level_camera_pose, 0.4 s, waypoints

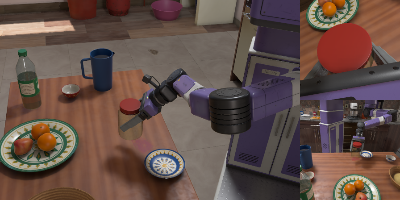R -62 837 1053, -71 70 8, 12 0 99, 89. Camera 964, 2 58 82, 100 -3 0
R484709513429570508512500599089

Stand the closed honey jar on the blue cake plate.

R510710490428569493490500599079
